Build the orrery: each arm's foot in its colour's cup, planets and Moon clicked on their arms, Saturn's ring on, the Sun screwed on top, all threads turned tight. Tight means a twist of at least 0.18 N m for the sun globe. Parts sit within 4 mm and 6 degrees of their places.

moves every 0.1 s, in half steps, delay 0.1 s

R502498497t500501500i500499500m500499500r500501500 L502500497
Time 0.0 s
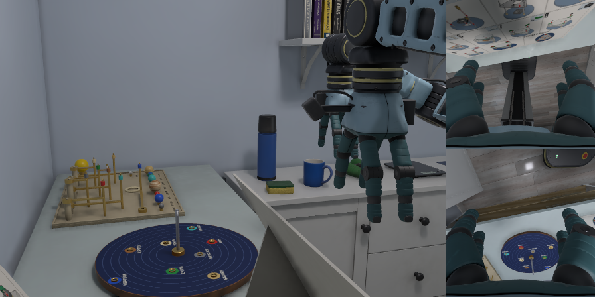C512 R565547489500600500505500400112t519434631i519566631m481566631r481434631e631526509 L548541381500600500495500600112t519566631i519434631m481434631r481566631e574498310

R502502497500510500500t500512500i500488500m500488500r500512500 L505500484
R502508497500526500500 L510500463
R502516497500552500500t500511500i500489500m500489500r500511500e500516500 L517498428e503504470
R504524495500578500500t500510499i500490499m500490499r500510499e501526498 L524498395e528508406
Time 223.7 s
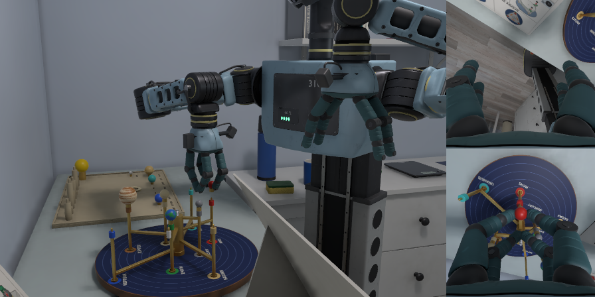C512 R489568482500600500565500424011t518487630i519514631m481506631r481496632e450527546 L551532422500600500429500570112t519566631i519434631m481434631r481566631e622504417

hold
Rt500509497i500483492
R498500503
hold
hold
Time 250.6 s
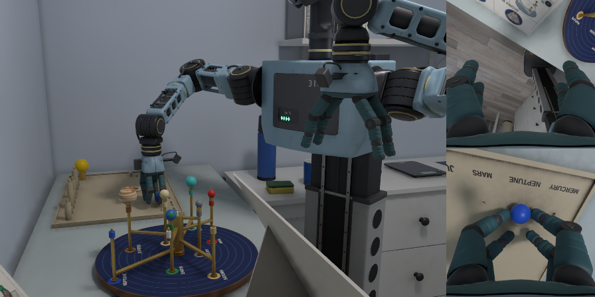C512 R445600556500600500543500410024t518480631i519520632m481515631r481483631e475512619 L551532422500600500429500571112t519566631i519434631m481434631r481566631e622504417

Rm500495500r500504500
Rm500495500r500504500
Rm500495500r500504500
Rm500495500r500504500
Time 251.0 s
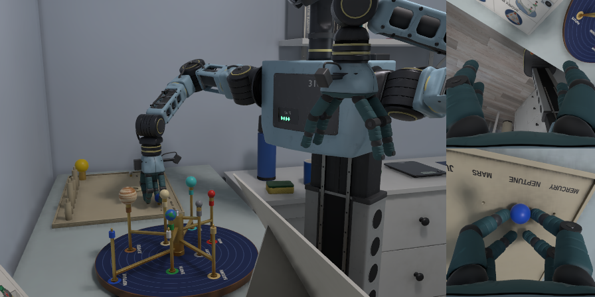C512 R445600556500600500543500410025t519479631i519520632m481510631r481487631e475512619 L551532422500600500429500571112t519566631i519434631m481434631r481566631e622504417

Rm500495500r500498500
Rt500503499i500493498m500496498r500504498
Rt500506498i500489496m500493496r500507497
R503492500t500504499i500491497m500496497r500506498
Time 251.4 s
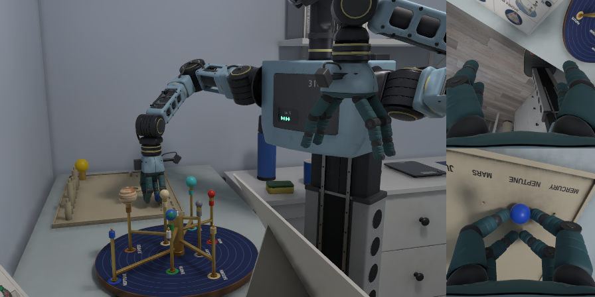C512 R445600556500600500543500410023t519480631i519519631m481505630r481489630e475512619 L551532422500600500429500570112t519566631i519434631m481434631r481566631e622504417

R503480500t500505499
R502450501r500505498
R502412501i500492498m500496498
R502378501e534490521
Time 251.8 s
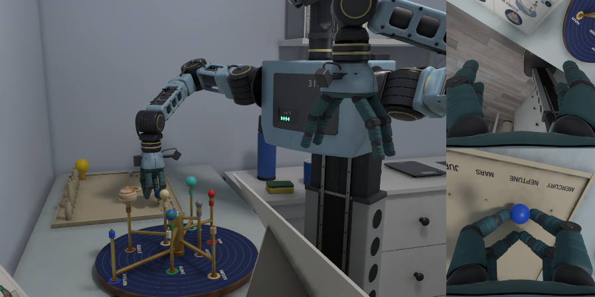C512 R445596556500600500543500410022t519480631i519518631m481504629r481491630e476511619 L551532422500600500429500570112t519566631i519434631m481434631r481566631e622504417

R503354500t500507498i500490497m500494497r500506497e533496520
R502346494500504500500t500508498i500488496m500492496r500508497
R503352482501512498500t500509497i500486495m500491495r500509496
R505378456501532498500t500509497i500485495m500489495r500511496
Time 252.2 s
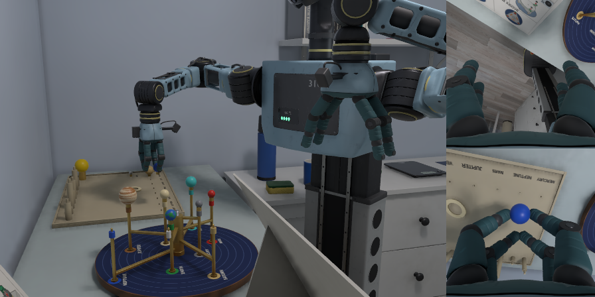C512 R445573556499600500541500409021t519481631i519518631m481504629r481492629e482510623 L551532422500600500429500570112t519566631i519434631m481434631r481566631e622504417

R507414418501558498500t500510497i500483494m500488494r500512495
R508450383498582499500
R508474356498600499500
R509488342498612499500i500484494
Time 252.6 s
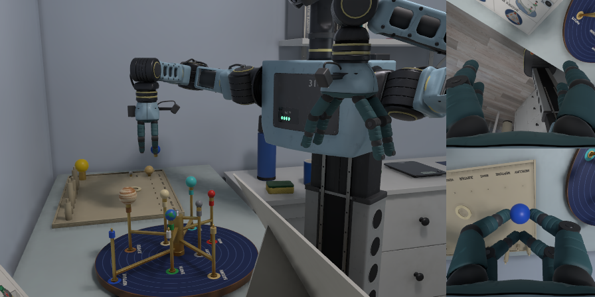C512 R445559543499600500510500401021t519481630i519518631m481504629r481493629e472512616 L551532422500600500429500571112t519566631i519434631m481434631r481566631e622504416

R511492336500616500500
R512494334499616502500e411534338
R514494335499616502500
R514494335499616502500
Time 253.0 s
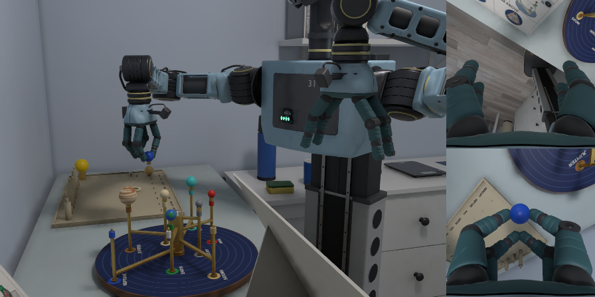C512 R446558516500600501449501414021t519481630i519518631m481504629r481493629e454519593 L551532422500600500429500571112t519566631i519434631m481434631r481566631e622504417

R512494334499618502500
R512496334499618502500
R512496334498618503500
R511496336498616503500
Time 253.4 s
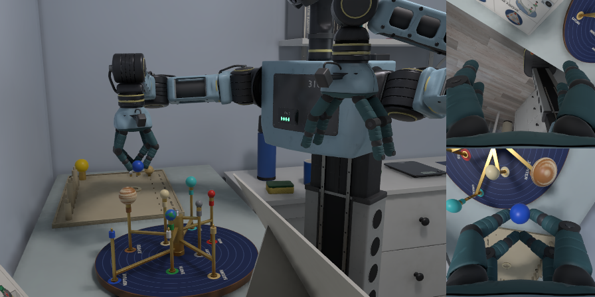C512 R447558489501600501407502463021t519481630i519518631m481504629r481493629e447521566 L551532422500600500429500571112t519566631i519434631m481434631r481566631e622504417

R511494336498616503500
R511496336498616503500e552480341
R510500340498614503500e568472339
R510510357498602503500
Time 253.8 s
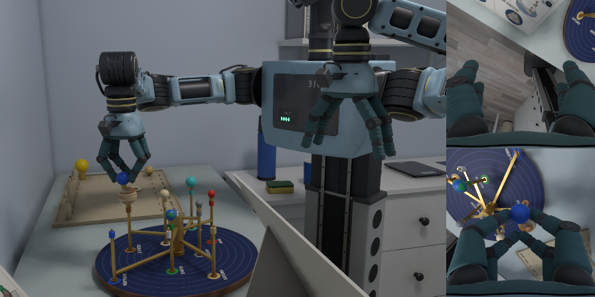C512 R448557462501600501404501527020t519481630i519518631m481504629r481493629e451520539 L551532422500600500429500571112t519566631i519434631m481434631r481566631e622504417

R508528386498584503500
R506544422496558505500
R501554458496532505500
R499548484498514503500
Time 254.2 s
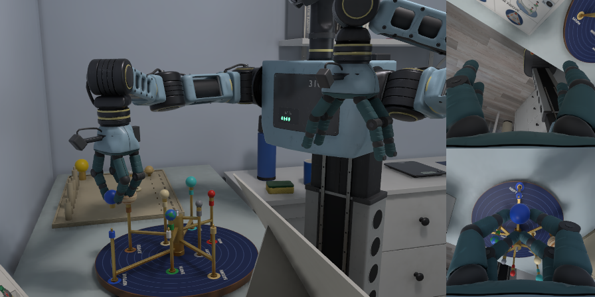C512 R449562444501600501425500566021t519481630i519518631m481504629r481493629e463518519 L551533422500600500429500571112t519566631i519434631m481434631r481566631e622504417

hold
R499514502
hold
hold
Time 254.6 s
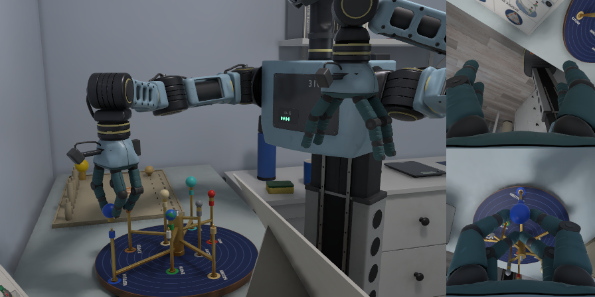C512 R449567443500600501427500569021t519481630i519518631m481504629r481493629e464520517 L551532422500600500429500571112t519566631i519434631m481434631r481566631e622504417

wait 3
R500498507
R500498507
hold
hold
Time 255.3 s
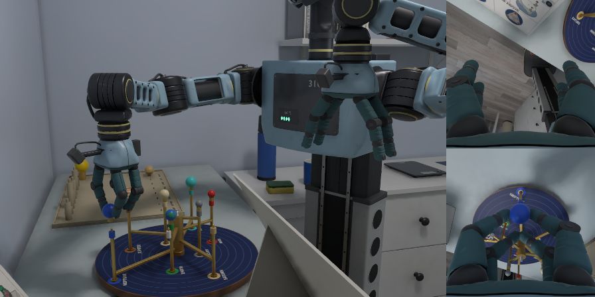C512 R449567443500600500427500569021t519481630i519518631m481504629r481493629e464520518 L551532422500600500429500570112t519566631i519434631m481434631r481566631e622504417

R499500504
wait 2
R501504506
R502508507
R502512507
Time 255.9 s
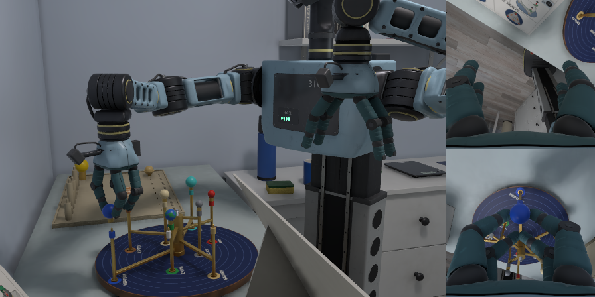C512 R449567443500600500427500569021t519481630i519518631m481504629r481493629e464521518 L551532422500600500429500571112t519566631i519434631m481434631r481566631e622504417

R501514506
R500514503
R500512503
R500510503
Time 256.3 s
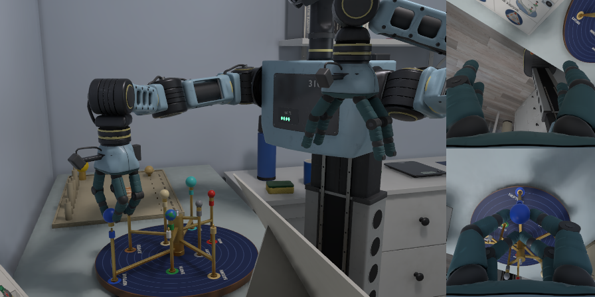C512 R449570443500600501427500569021t519481630i519518631m481504629r481493629e464522518 L551532422500600500429500571112t519566631i519434631m481434631r481566631e622504417

R502508504
R502506504
R502506504
hold
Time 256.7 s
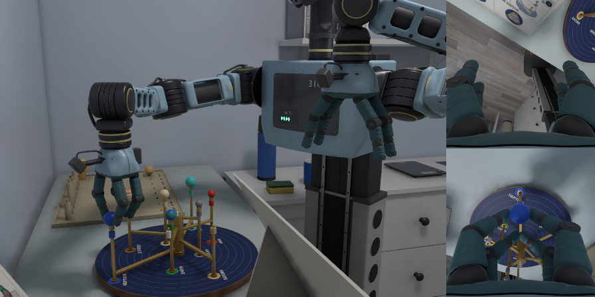C512 R449571443500600500427500569021t519481630i519518631m481504629r481493629e464523518 L551532422500600500429500571112t519566631i519434631m481434631r481566631e622504417

R499502504
hold
hold
Rt500505498i500492497m500494497r500506497
Rt500501500i500501500m500499500r500499500
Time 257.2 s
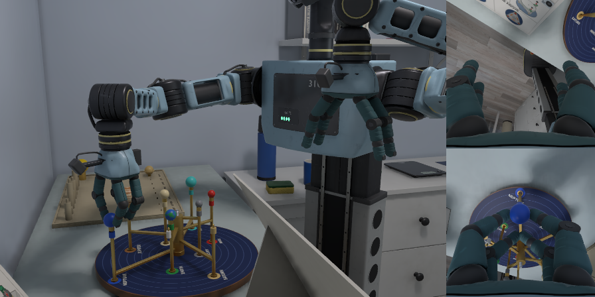C512 R449572443500600500427500569021t519481630i519518631m481504629r481493629e464523518 L551532422500600500429500571112t519566631i519434631m481434631r481566631e622504417

Rt500498500i500502500m500502500r500498500
Rt500496500i500504500m500504500r500496500
Rt500491500i500507500m500514501r500487501
Rt500492500m500517501r500487501
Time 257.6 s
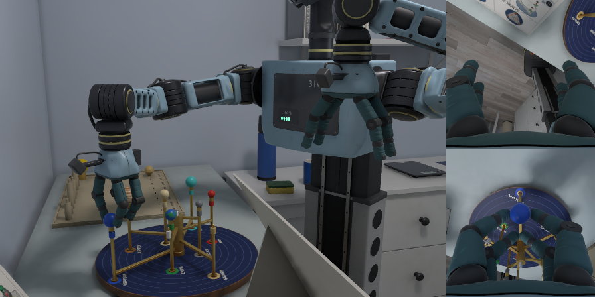C512 R449572443500600500427500569025t519479631i519520631m481506630r481490630e464523518 L551532422500600500429500571112t519566631i519434631m481434631r481566631e622504417

Rt500498500i500503500m500515501r500488501
Rt500502500m500510500
R500492503m500505500
R500478503
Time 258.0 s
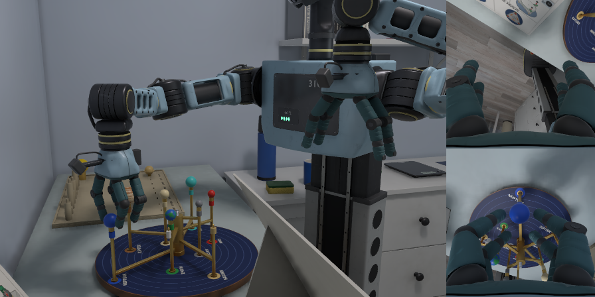C512 R449572443500600500427500569036t519473631i519525631m481522631r481477631e464523518 L551532422500600500429500571112t519566631i519434631m481434631r481566631e622504417

R500468503
R502466501
R502472501
hold
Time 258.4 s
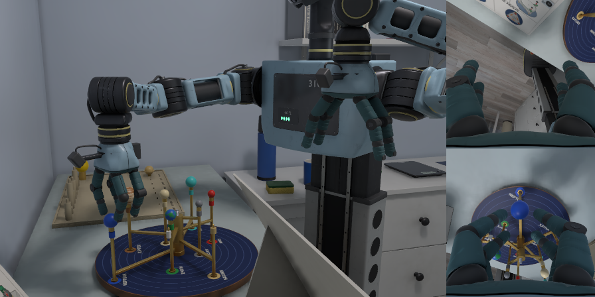C512 R449568443500600500427500569034t519475631i519525631m481524631r481476631e464521518 L551532422500600500429500571112t519566631i519434631m481434631r481566631e622504417

hold
hold
hold
Rt500504500i500495500m500496500r500505500
hold
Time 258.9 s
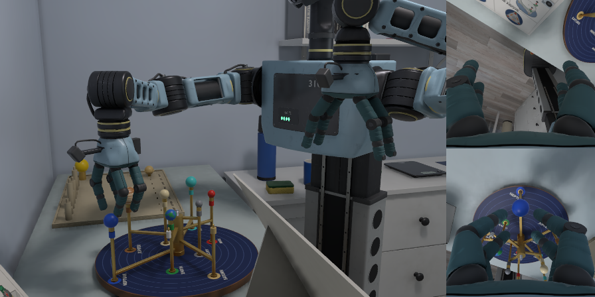C512 R449566443500600500427500569034t519475631i519525631m481524631r481476631e464520518 L551532422500600500429500571112t519566631i519434631m481434631r481566631e622504417

Rt500504500i500495500
Rt500504500i500494500m500496500r500505500
Rt500504500i500495500m500496500r500505500
Rt500504500i500495500m500496500r500505500
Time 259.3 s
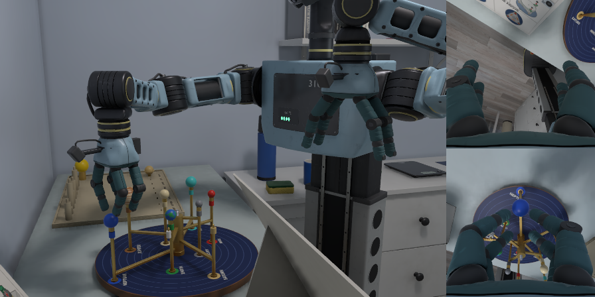C512 R449566443500600500427500569022t519480631i519519631m481520631r481481631e464520518 L551532422500600500429500571112t519566631i519434631m481434631r481566631e622504417

Rt500504500i500495500m500496500r500505500
Rt500504500i500495500m500496500r500505500
Rt500504500i500495500m500496500r500505500
Rt500504500i500495500m500496500r500505500
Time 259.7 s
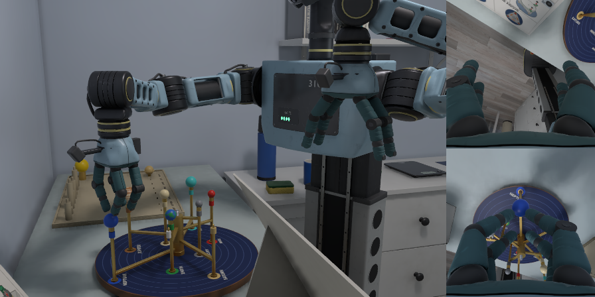C512 R449566443500600500427500569012t519485631i519513631m481515631r481487631e464520518 L551532422500600500429500571112t519566631i519434631m481434631r481566631e622504417

Rt500504500i500495500m500496500r500505500
Rt500504500i500495500m500496500r500505500
Rt500504500i500494500m500496500r500505500
Rt500504501m500496501r500504500
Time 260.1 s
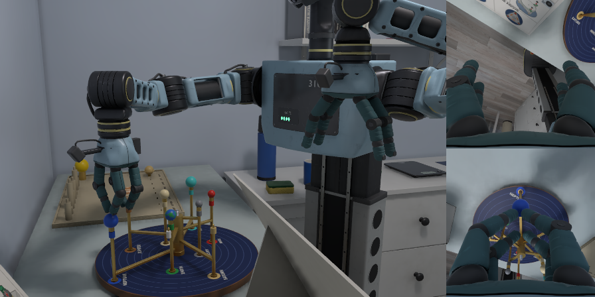C512 R449566443500600500427500569002t519490631i519508631m481511631r481493631e464520518 L551532422500600500429500571112t519566631i519434631m481434631r481566631e622504417

Rt500504501m500496501
R501504506t500505500m500495500
R501510506t500505498i500493497m500494497r500507497
R501514506m500494497r500507497
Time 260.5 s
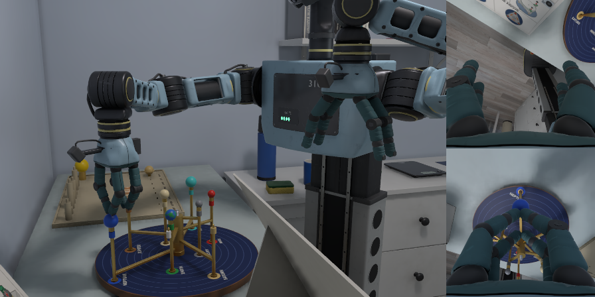C512 R449566443500600500427500569000t519493632i519506632m481508632r481494632e464520518 L551532422500600500429500571112t519566631i519434631m481434631r481566631e622504417

R500516503t500507497i500487495m500491496r500511496
R500518503t500507497r500511496
R500518503500500500500
R500520503
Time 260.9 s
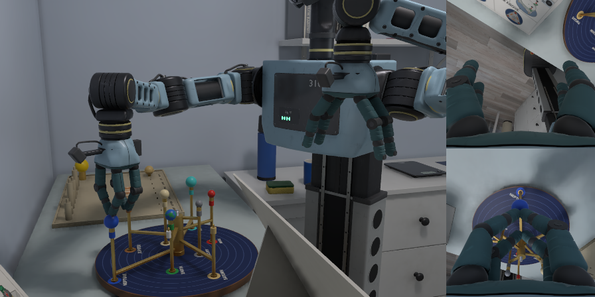C512 R449567443499600499427500569000t519493632i519506632m481508631r481496632e464521518 L551532422500600500429500570112t519566631i519434631m481434631r481566631e622504417

R499522504
hold
hold
hold
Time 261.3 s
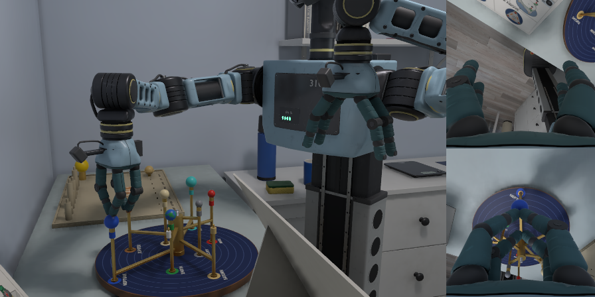C512 R449567443498600498427500569000t519492632i519505632m481508632r481496632e463521518 L551532422500600500429500570112t519566631i519434631m481434631r481566631e622504417

R499500504t500506497i500491496m500492496r500507496
R498478509504502495500t500498499i500501498m500501498r500497498
R496460532502506497500t500490499i500512499m500510499r500487499e478482526
R493446562501512498500t500486500i500516500m500513500r500484500
R491456608500520500500
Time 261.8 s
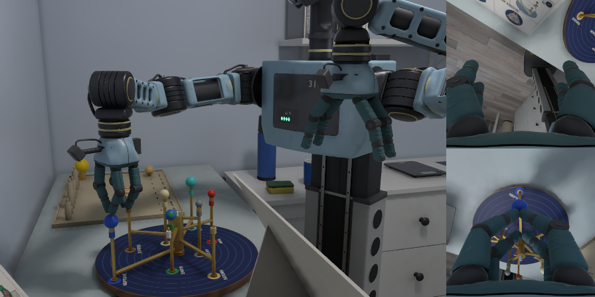C512 R448565444499600500428500569001t519490631i519507631m481510630r481493631e463520519 L550533421500600500429500570112t519566631i519434631m481434631r481566631e622504417

R486476642501528498500i500508500
R482494664501532498500r500496500
R478502673501534498500
R478504676501528498500e462512667
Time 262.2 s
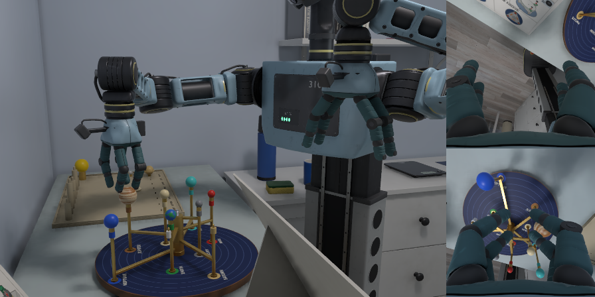C512 R447560463499600499438500578026t519479631i519520631m481521631r481480631e452522538 L551532422500600500429500571112t519566631i519434631m481434631r481566631e622504417

R481504678502522497500
R483504680502518497500
R483504680504518498500
R482504677503522500500
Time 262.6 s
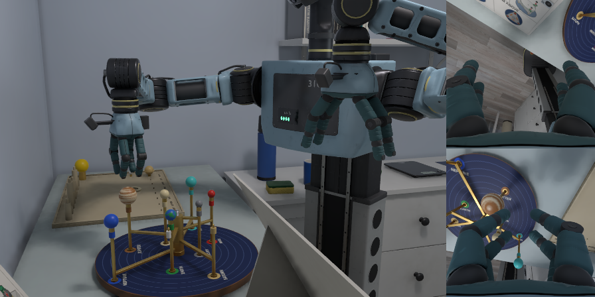C512 R443560491499600498449501586026t519479631i519521631m481521631r481479631e447524566 L551532422500600500429500571112t519566631i519434631m481434631r481566631e622504417

R481504676503526500500
R481506676503532500500
R481504676503538500500
R482504677502546497500
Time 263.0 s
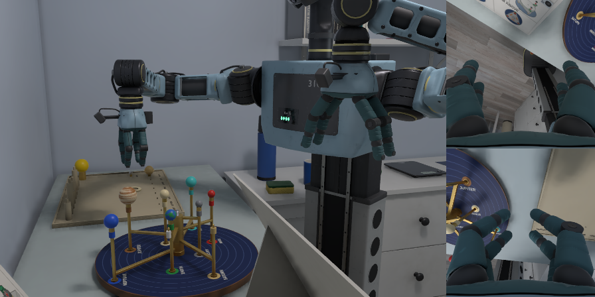C512 R440561519499600499462501592026t519479631i519521631m481521631r481479631e454520594 L551532422500600500429500570112t519566631i519434631m481434631r481566631e622504417

R484502675501550498500
R484504675501554498500e622450611
R482504674503554500500
R482504674503550500500
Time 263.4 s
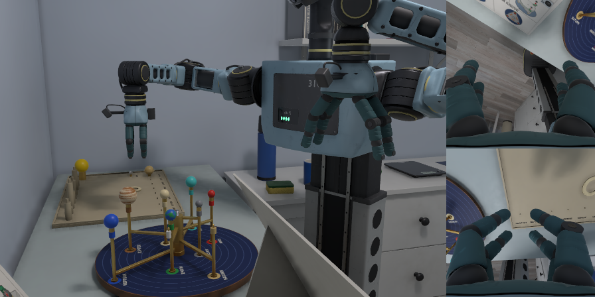C512 R437562547500600499487501599026t519479631i519521631m481521631r481479631e472511616 L551532422500600500429500570112t519566631i519434631m481434631r481566631e622504417

R482504674503544500500
R481504676502540501500
R482504674502538501500e592486531
R482502674502536501500
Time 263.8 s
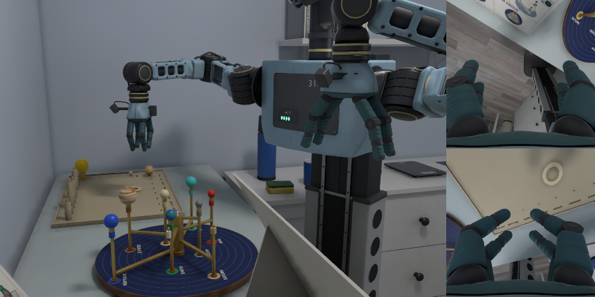C512 R434563575500600499513501599026t519479631i519521631m481521631r481479631e491505626 L551532422500600500429500570112t519566631i519434631m481434631r481566631e622504417

R482504674503536500500
R481504676503536500500
R481504676503536500500
R481504676502536501500
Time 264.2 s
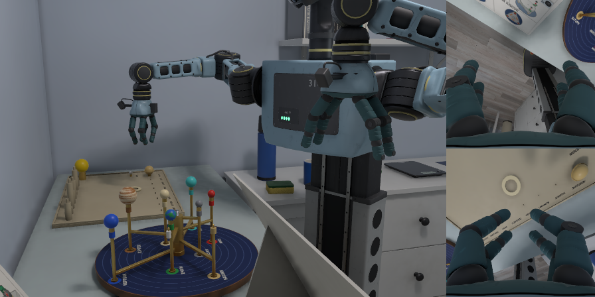C512 R431564603500600499533501594026t519479631i519521631m481521631r481479631e503504629 L551532422500600500429500570112t519566631i519434631m481434631r481566631e622504417

R482508671502536501500
R486528649502530501500e492516501
R489554622502524501500
R493586580503516500500
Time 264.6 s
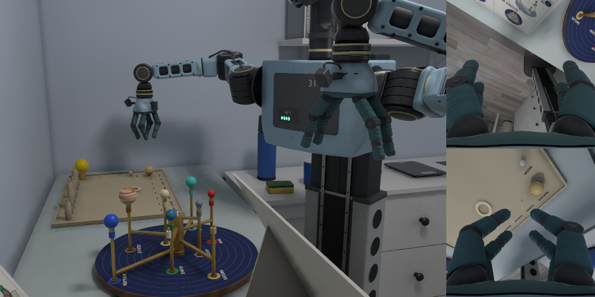C512 R428566630500600499551501586026t519479631i519521631m481521631r481479631e504504630 L551532422500600500429500571112t519566631i519434631m481434631r481566631e622504417

R498604546
R500600520504504501500
R502580507
R502550501
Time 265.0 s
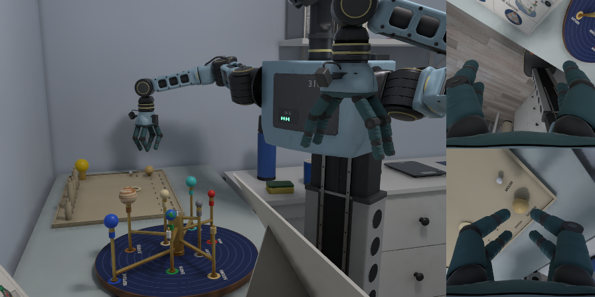C512 R427580640501600499557500582026t519479631i519521631m481521631r481479631e501509630 L551532422500600500429500570112t519566631i519434631m481434631r481566631e622504417

hold
hold
hold
hold
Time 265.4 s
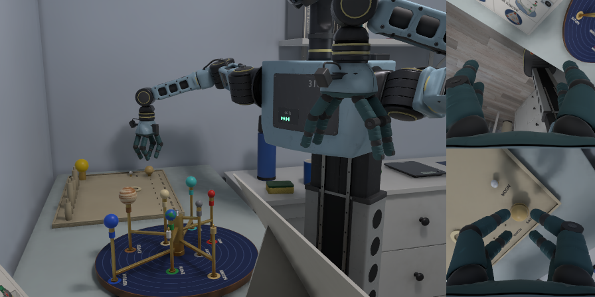C512 R427587641500600500557500582026t519479631i519521631m481521631r481479631e500510630 L551532422500600500429500570112t519566631i519434631m481434631r481566631e622504417

hold
hold
R502498497
R504498495
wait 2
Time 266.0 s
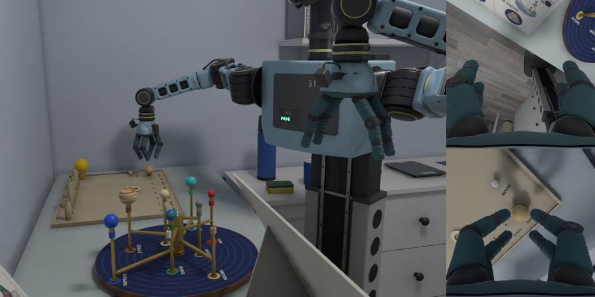C512 R427587640500600500557500582026t519479631i519521631m481521631r481479631e500510630 L551532422500600500429500571112t519566631i519434631m481434631r481566631e622504417

hold
R504524498
R505548496
R505558496
R504552498
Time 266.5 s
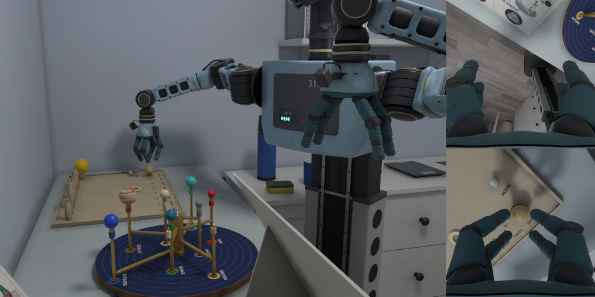C512 R427590640500600500557500582026t519479631i519521631m481521631r481479631e499511630 L551532422500600500429500571112t519566631i519434631m481434631r481566631e622504417

R503536500
R503524500499500502500
R503512500
hold
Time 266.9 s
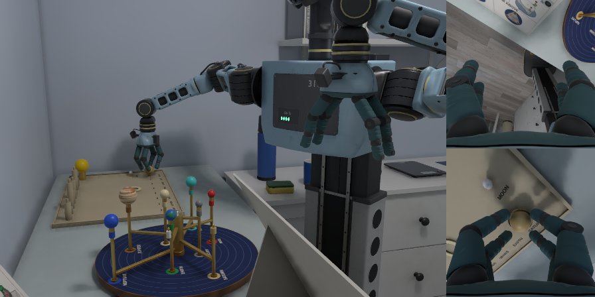C512 R427597640500600500557500582026t519479631i519521631m481521631r481479631e498513629 L550532422500600500429500570112t519566631i519434631m481434631r481566631e622504417

hold
hold
Rt500505500i500495500m500495500r500505500
hold
Rt500505500m500495500r500505500
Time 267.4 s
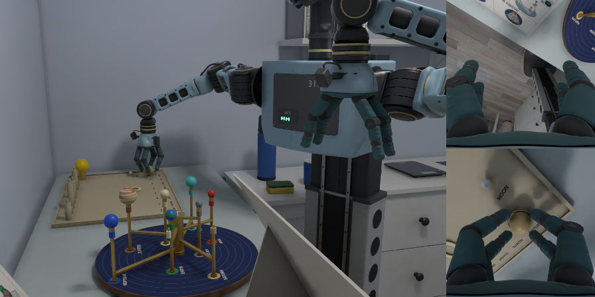C512 R428598639499600500557500582025t519479631i519520631m481520631r481479631e498513629 L551532422500600500429500570112t519566631i519434631m481434631r481566631e622504417

Rt500505500i500495500m500495500r500505500
Rt500505500i500495500m500495500r500505500
Rt500505500i500495500m500495500r500505500
Rt500499500i500501500m500495500r500505500
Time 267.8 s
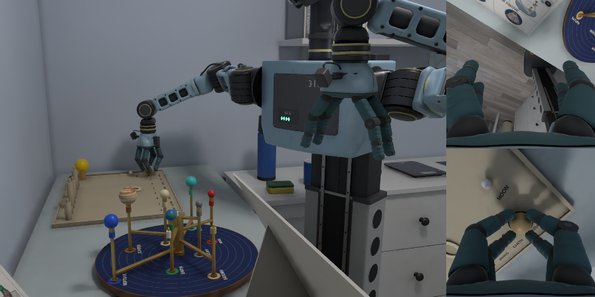C512 R427598639499600500557500582013t519486631i519515631m481514631r481486631e498513629 L551532422500600500429500571112t519566631i519434631m481434631r481566631e622504417

Ri500501500m500499500r500505500
Rt500505498i500494497m500494497r500506497
Rt500509497i500488496m500489495r500511495
R502498501t500509497i500487495m500487494r500512494
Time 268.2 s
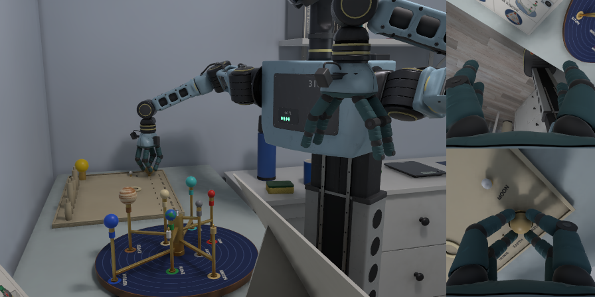C512 R428598639499600500557500582012t519486631i519514631m481513632r481488632e498513629 L551532422500600500429500570112t519566631i519434631m481434631r481566631e622504417

R502486501
R502468501
R503430500m500488495e519486504
R503394500e526478505
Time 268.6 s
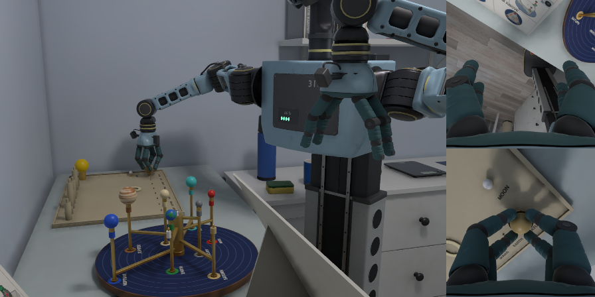C512 R427596640499600500557501582011t519487631i519514631m481513631r481488631e498513630 L550532422500600500429500570112t519566631i519434631m481434631r481566631e622504417

R502362497
R503352490500496500500t499510497i500484494m500485494r500514494
R500368463500486500500t499511496i500483493m500484493r500516493
R500396433500474497500i500482492m500483492r500517492
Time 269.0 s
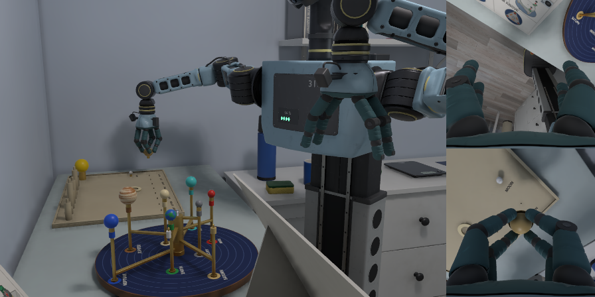C512 R427577639499600500557501582011t519487631i519514631m481513631r481488631e503508630 L551532422500600500429500571112t519566631i519434631m481434631r481566631e622504416

R499434392500460497500t499511495
R500464360500448497500
R503484340498440499500
R506492332498436499500
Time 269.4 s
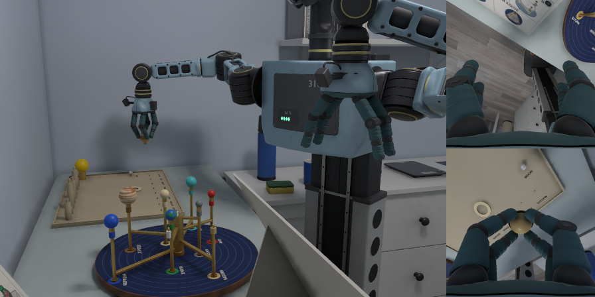C512 R427564625500600500541500591010t519488631i519514631m481513631r481488631e503504630 L551532422500600500429500571112t519566631i519434631m481434631r481566631e622504416

R511494328498434499500e459510492
R516494329498434499500e448516489
R518494329497434500500
R523494330497432500500
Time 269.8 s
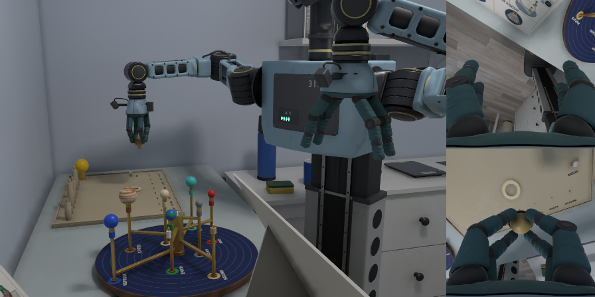C512 R427563598500600501506499600010t519488631i519514631m481513631r481488631e497505628 L551532422500600500429500571112t519566631i519434631m481434631r481566631e622504416

R528494329497432500500
R533494330498432499500
R539494332498432499500
R545494334498432499500
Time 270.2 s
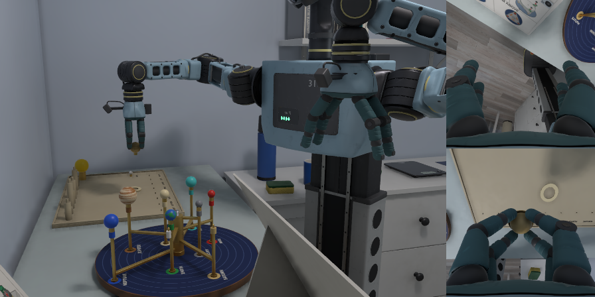C512 R430562570500600501469499595010t519488631i519514631m481513631r481488631e485507624 L551532422500600500429500571112t519566631i519434631m481434631r481566631e622504417

R549494334497432500500
R554494335497432500500
R557496338498430499500
R561494338498430499500
